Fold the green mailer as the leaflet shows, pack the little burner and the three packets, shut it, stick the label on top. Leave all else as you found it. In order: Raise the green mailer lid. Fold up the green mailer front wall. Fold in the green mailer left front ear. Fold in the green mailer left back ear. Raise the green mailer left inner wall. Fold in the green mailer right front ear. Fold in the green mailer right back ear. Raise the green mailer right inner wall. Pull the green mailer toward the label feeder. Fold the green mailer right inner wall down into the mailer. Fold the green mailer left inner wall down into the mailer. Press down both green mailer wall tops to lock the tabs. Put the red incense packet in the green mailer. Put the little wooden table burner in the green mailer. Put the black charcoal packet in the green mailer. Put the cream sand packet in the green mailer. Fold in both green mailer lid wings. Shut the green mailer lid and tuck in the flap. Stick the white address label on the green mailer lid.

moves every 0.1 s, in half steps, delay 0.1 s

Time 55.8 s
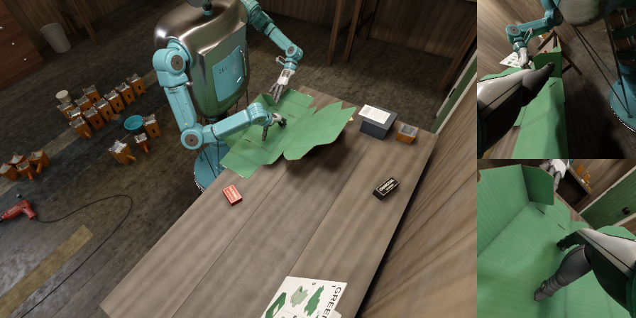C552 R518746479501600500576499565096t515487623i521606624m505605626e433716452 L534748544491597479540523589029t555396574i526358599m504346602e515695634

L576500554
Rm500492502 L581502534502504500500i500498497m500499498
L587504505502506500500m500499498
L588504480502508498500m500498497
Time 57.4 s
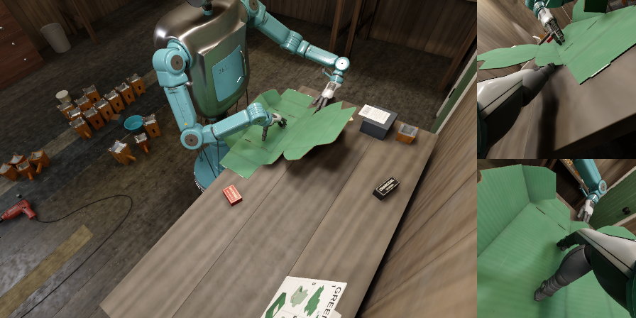C552 R518746479501600500576499565096t515487623i521606624m504606625e433716452 L584756524489598481549522584028t555396574i527356596m504349605e548700588

hold
hold
Rm500494502
L492498507
L471490522
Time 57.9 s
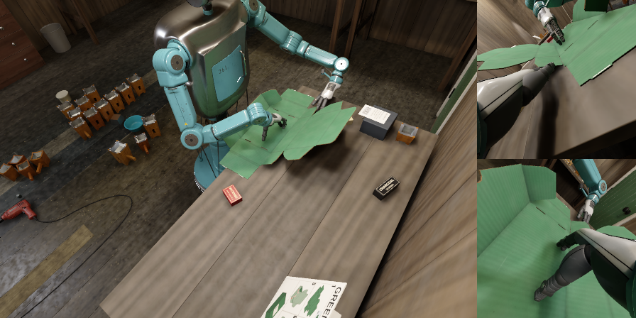C552 R518746479501600500576499565096t515487623i521606624m504606625e433716452 L584756524489598481549522584028t555396574i527356596m504349605e547701589

L456482531
Rm499494502 L450474532
L448468523
L446468515i501500500
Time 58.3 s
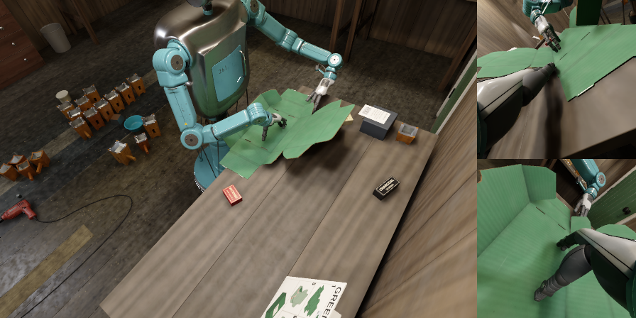C552 R518746479501600500576499565096t515487623i521606624m504606625e433716452 L575752530489598481549521584028t555396574i526356597m504349605e541702603

L443470506
L442474495
L445480480
L455490461i502499499
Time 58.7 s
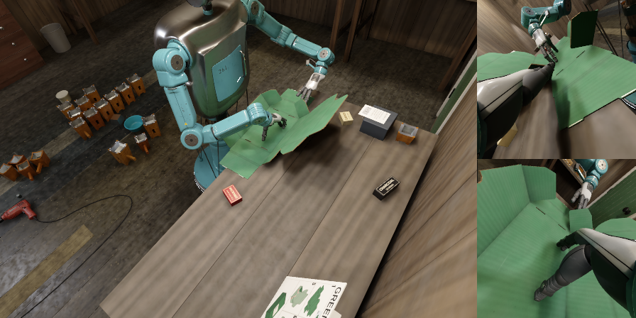C552 R518746479501600500576499565096t515487623i521606624m504606625e433716452 L564746530489598481549521584028t555396574i526357597m504349605e537701610

Rm500495502 L467500446i501500500m501497496
L481512438
L485514464i499500500m501496495
L483510521m500496494
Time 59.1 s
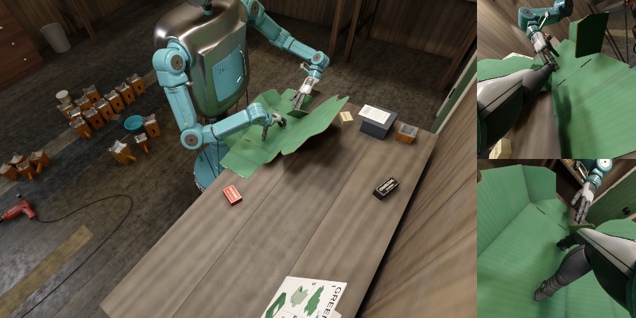C552 R517746479501600500576499565096t515487623i521606624m504606625e433716452 L556746520489598481549522584028t555396574i528357597m504350606e536705605

L483504566m500496494
L490502582m500496494
Rm500495501 L500500582m500496493
L513500581m500497496
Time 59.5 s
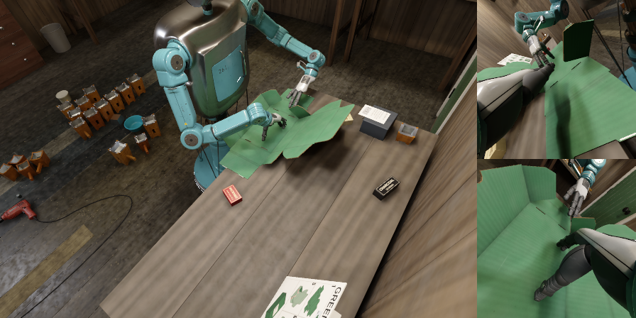C552 R518746479501600500576499565096t515487623i521606624m504606626e433716452 L553747532489598481549522584029t555396574i527356597m505348604e531700618

L526502579
L532502577500500500500m500499498
L530500560m500498497
L516500530
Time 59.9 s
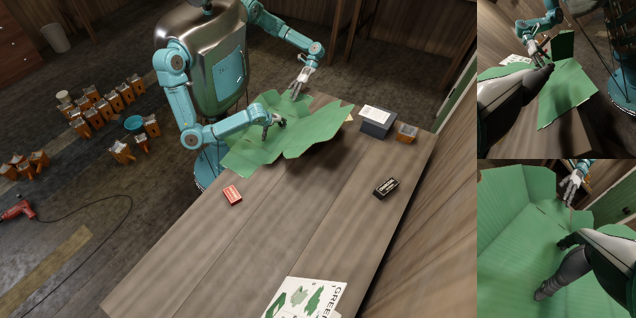C552 R518746479501600500576499565096t515487623i521606624m504606625e433716452 L557747547489597480549522584029t555396574i527356597m505349605e529696625

hold
hold
hold
hold
hold
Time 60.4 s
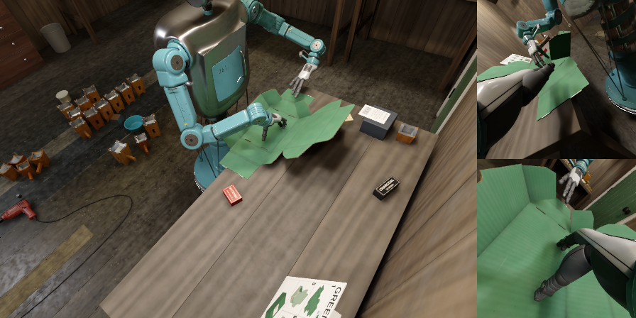C552 R518746479501600500576499565096t515487623i521606624m504606625e433716452 L559747551489598481549522584028t555396574i527356597m505349605e529694626

L502502500
hold
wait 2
Rm499495502 L497506534498494502500
L495514571498490502500
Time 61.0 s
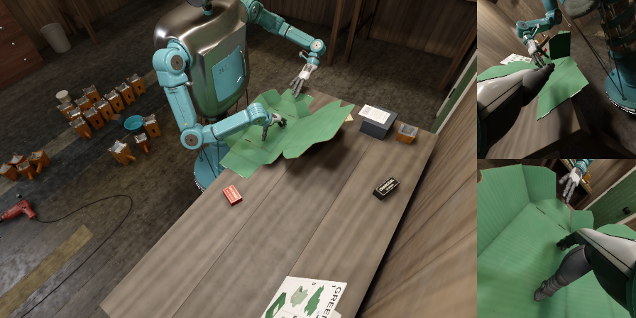C552 R518746479501600500576499565096t515487623i521606624m504606625e433716452 L559747552489597480549523584028t555396574i527356597m505349605e528693628

L491516586498488502500
L491516586496488501500
Rm500496502 L492518584498488502500
L494518585497488503500
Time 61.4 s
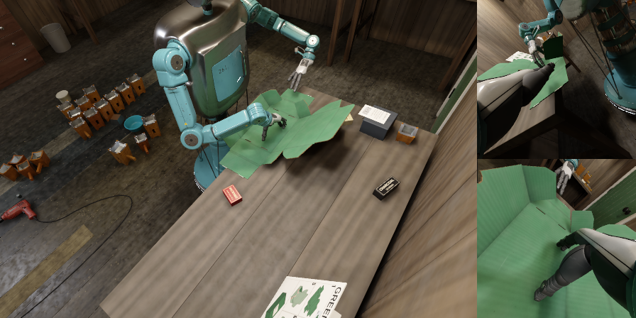C552 R517746479501600500576499565096t515487623i521606624m504606625e433716452 L557750570490597476541526588028t555396574i527356597m505349605e517689637

L494516585497488503500e460486524
L493520580498488502500e463490519
L491538558498490502500e477506503
L492556529495494503500
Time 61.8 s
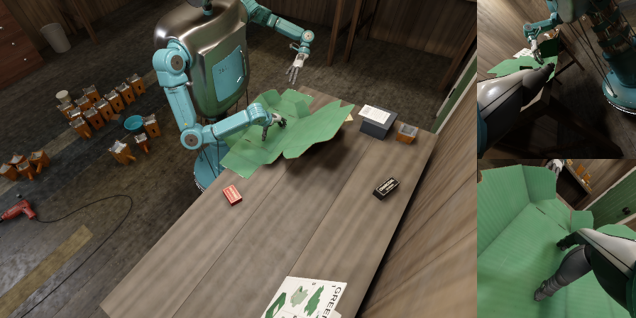C552 R517746479501600500576499565096t515487623i521606624m504606626e433716452 L556754587491596473532529590028t555396574i527356597m505349605e510688640

L487562493495496503500
L481554463496498501500
L472532441
Rm500496501 L468506433
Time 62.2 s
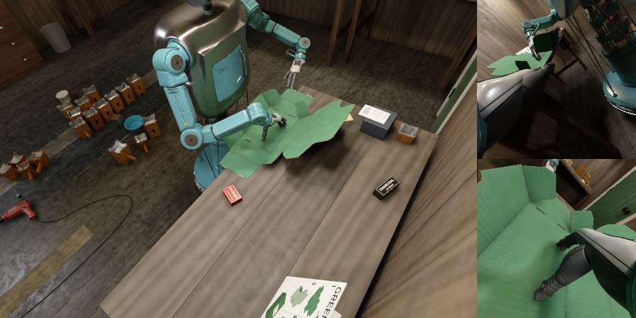C552 R517746479501600500576499565096t515487623i521606624m504606626e433716452 L552766584490595469529533590028t555396574i527356597m505349605e508695635

L479472448500502500500
L497442469500504502500
L505430477498508502500m500498497e516470520
L504432472498508502500m500497496
